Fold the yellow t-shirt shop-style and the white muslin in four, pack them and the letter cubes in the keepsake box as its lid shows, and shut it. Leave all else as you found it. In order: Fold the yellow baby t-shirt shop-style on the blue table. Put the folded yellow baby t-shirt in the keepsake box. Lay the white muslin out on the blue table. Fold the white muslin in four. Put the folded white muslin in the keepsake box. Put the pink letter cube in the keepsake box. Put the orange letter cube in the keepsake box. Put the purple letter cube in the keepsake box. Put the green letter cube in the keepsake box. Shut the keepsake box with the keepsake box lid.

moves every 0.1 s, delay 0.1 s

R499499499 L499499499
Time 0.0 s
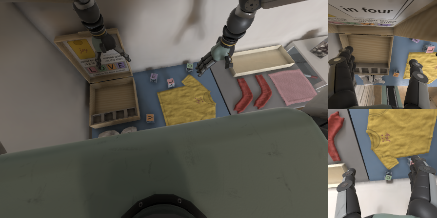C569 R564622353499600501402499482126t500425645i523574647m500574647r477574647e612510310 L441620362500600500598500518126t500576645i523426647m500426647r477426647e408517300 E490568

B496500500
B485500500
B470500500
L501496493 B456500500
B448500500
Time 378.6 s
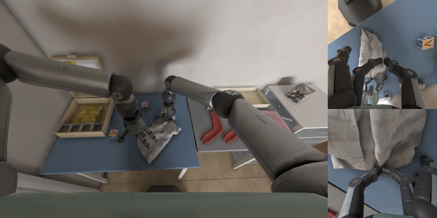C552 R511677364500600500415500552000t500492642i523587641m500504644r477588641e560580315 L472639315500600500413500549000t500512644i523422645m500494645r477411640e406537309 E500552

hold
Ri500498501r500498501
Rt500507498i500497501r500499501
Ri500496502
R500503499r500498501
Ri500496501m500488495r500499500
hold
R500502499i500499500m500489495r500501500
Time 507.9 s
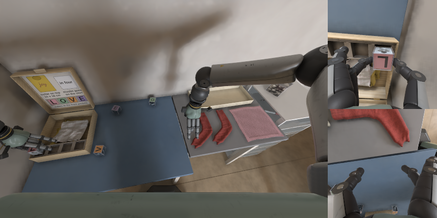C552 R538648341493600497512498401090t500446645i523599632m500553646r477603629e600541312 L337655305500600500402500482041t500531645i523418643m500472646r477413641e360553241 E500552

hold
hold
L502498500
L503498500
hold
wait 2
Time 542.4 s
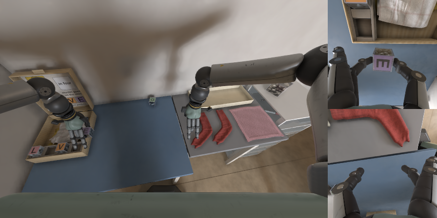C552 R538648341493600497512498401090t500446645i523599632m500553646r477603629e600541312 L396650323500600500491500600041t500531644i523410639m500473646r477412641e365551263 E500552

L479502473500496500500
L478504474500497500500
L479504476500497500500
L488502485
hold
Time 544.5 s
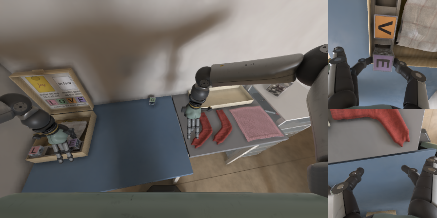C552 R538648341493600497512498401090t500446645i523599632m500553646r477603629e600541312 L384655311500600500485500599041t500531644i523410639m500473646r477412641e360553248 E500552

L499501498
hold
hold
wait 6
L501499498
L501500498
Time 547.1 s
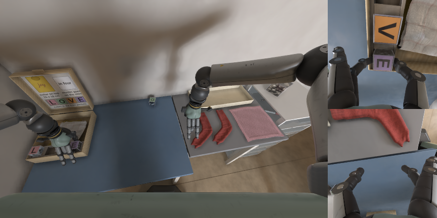C552 R538648341493600497512498401090t500446645i523599632m500553646r477603629e600541312 L383661310500600500485500599041t500532645i523410639m500473646r477412641e360554249 E500552

L501498499
hold
hold
L501499499
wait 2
Lt500496499m500504499
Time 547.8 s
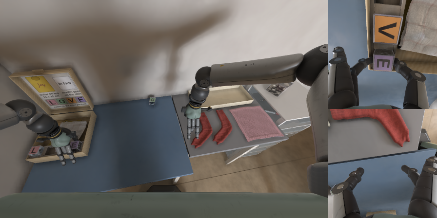C552 R538648341493600497512498401090t500446645i523599632m500553646r477603629e600541312 L383661310500600500485500599043t500533645i523410639m500472646r477412641e360554249 E500552

Lt500499500m500501500
Lt500501500m500499500
hold
Lt500501500m500499500
Lt500501500m500498500
Lt500504500m500496500
Lt500507500i500495496m500491500r500494496
Lt500505500i500494496m500489501r500490493
Lt500502500i500495497m500488501
Li500491493m500489501r500493494
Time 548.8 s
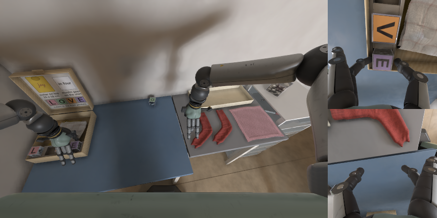C552 R538648341493600497512498401090t500446645i523599632m500553646r477603629e600541312 L383660311500600501485499599053t500538645i523405636m500468646r477404635e360554249 E500552

Li500492493m500488501r500495496
hold
L501500497m500488501
Li500496496r500496496
Lm500488502
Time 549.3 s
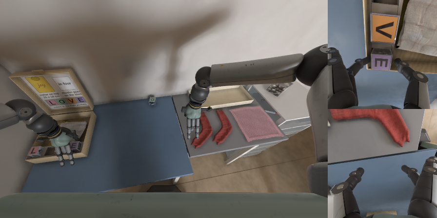C552 R538648341493600497512498401090t500446645i523599632m500553646r477603629e600541312 L383660311500600501485499599056t500538645i523401632m500465646r477400631e360554249 E500552

Li500497498r500497497
L501495497t500501500m500488501r500497498
L502481497i500496496
L506469501500501500500i500498498m500495500r500497497
L518470509500502500500m500505500
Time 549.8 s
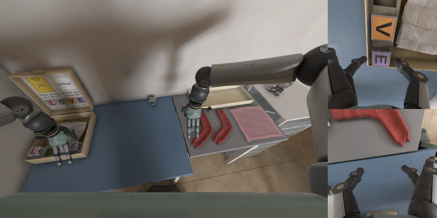C552 R538648341493600497512498401090t500446645i523599632m500553646r477603629e600541312 L384653311500600500485500599067t500539645i523398629m500454647r477399630e360553247 E500552

L530478517499503500500t500499500m500502500r500499499
L534485522500503500500t500501500m500499500
L535488524501503500500m500501500
L534490522502502500500m500505500
L533491522502502500500t500498499i500501501m500505499r500501501
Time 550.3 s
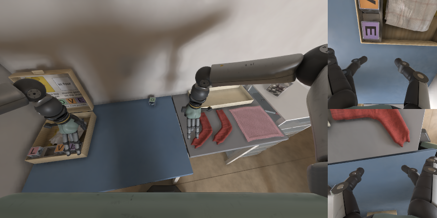C553 R538648341493600497512498401090t500446645i523599632m500553646r477603629e600541312 L401645322500600501490499600064t500539645i523397629m500458647r477397629e364551262 E500552

L532491522502503500500t500501500i500500501m500500499r500500501e513494533
L533492523503503500500t500502500m500501500
L533493525503502500500e516493532
L532494525502502499500e519490532
L532493526502502500500i500499499m500501500r500499499e522491533
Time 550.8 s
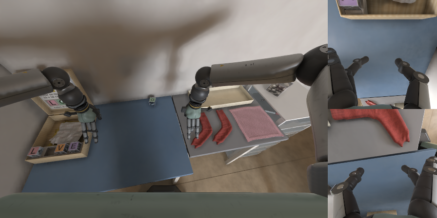C552 R538648341493600497512498401090t500446645i523599632m500553646r477603629e600541312 L418642336500600506495494600062t500540645i523399630m500460647r477399630e372548279 E500552

L532494525503502500500t500501500e522495530
L531495525503503500500
L531496526503503500500t500501500i500498498m500499500r500498498
L532497527503502500500
L531498526503502500500
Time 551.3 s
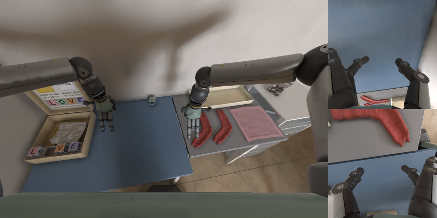C552 R538648341493600497512498401090t500446645i523599632m500553646r477603629e600541312 L435639351500599510499490599063t500541645i523399631m500460647r477399631e385546295 E500552

L530498526502502500500
L529499526502502500500t500501500
L529499526
L529499527502501500500
L529499528502501500500
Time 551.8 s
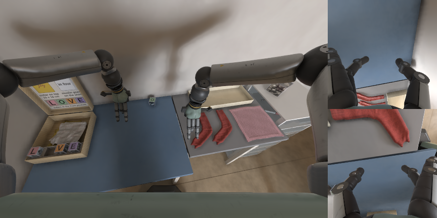C553 R538648341493600497512498401090t500446645i523599632m500553646r477603629e600541312 L453639368501599513503487599064t500541645i523399631m500460647r477399631e401547307 E500552

L529499528502501500500
L529499528502502500500
L528499528502502500500t500501500m500499500
L527500528502501500500
L527500528502501500500
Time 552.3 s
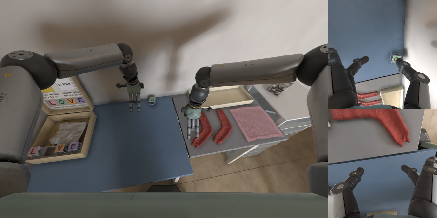C553 R537648341493600497512498401090t500446645i523599632m500553646r477603629e600541312 L467639383501599515505485599065t500542645i523399631m500460647r477399631e421548316 E500552

L527500529502501500500
L526500529502501500500
L526500529502501500500
L522500525502501500500e566510500
L513498514502501500500
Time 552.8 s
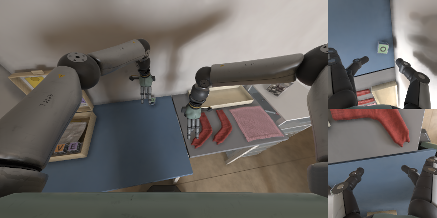C553 R537648341493600497512498401090t500446645i523599632m500553646r477603629e599541311 L481641398502599517507483598065t500542645i523399631m500459647r477399631e452552319 E500552

hold
L497498498
hold
hold
R500499499 L499502497
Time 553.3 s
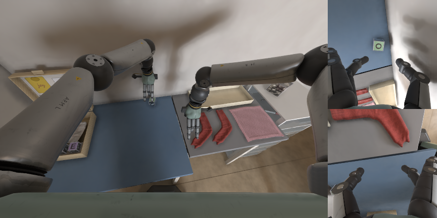C553 R538648341493600497512498401090t500446645i523599632m500553646r477603629e600541312 L482640401502598518508482598065t500542645i523399631m500459647r477399631e455552319 E500552

Re499503500 L500506497e505509499
R500498499e500506499 L499510497e504514499
Re501507498 L499513497e505518499
Re501507498 L498514497e505520499
Re500509499 L499517497e505522499
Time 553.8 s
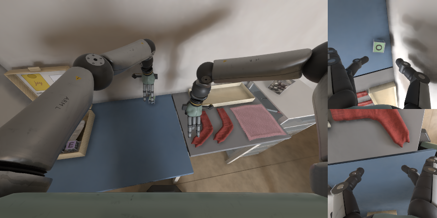C553 R538641341493600497512498401090t500446645i523599632m500553646r477603629e601537310 L482639401502598518508482598065t500542645i523399631m500459647r477399631e455552319 E500552

R499499499e500509498 L499518497e505521499
Re500509499 L499516497e505520499
Re500508499 L499514497e504519499
R499500499 L499512497e505516499
L499508497e506512499
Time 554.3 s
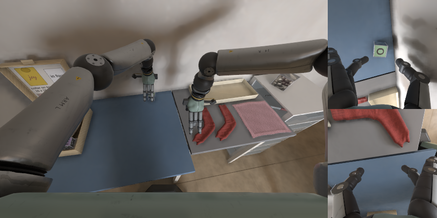C553 R537632341493600497512498401090t500446645i523599632m500553646r477603629e601532309 L482639401502598518508482598065t500542645i523399631m500459647r477399631e455551319 E500552

Le505507499
Re499501502 Le504505499
hold
hold
hold
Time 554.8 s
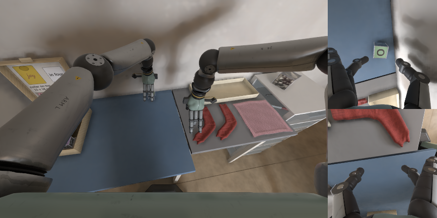C553 R537632341493600497512498401090t500446645i523599632m500553646r477603629e602531309 L482639401502598518508482598065t500542645i523399631m500459647r477399631e455551319 E500552

L499500497t500499500i500498498m500501500r500498498
L499501497t500498500i500499499m500504500r500499499
L499503497501501500500t500499500i500498498m500501500r500498498
L499504497i500497497r500497497
L499505497500501500500
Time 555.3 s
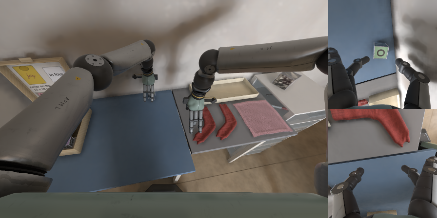C553 R537632341493600497512498401090t500446645i523599632m500553646r477603629e601531309 L482641401502598519509481598063t500541645i523400631m500461647r477400631e454552319 E500552

L499505497500502500500t500498500i500498498m500502500r500498498
L500505497m500504500
L499505497500501500500t500494500i500501501m500509499r500501501
L500505497500502500500t500499500i500497497m500501500r500497497
L499504497t500499500
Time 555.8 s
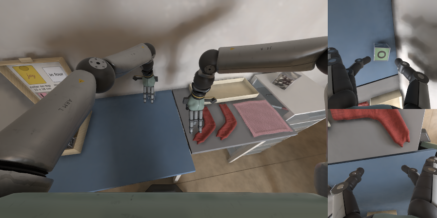C553 R537632341493600497512498401090t500446645i523599632m500553646r477603629e601531309 L482644401502598519512481598054t500538645i523401632m500467646r477401632e456554319 E500552

L498504497501501500500
L498505497i500496496r500496496
L499505497i500497497
L500504497500501500500
L499504497
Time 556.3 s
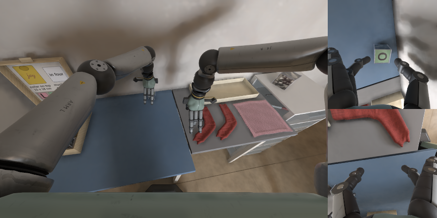C553 R537632341493600497512498401090t500446645i523599632m500553646r477603629e602531309 L482647401502598519513481597057t500538645i523401632m500464647r477400632e456556318 E500552

L498505497i500497498
L499505497
L499505497i500497497
L499504497
L499504497t500499500
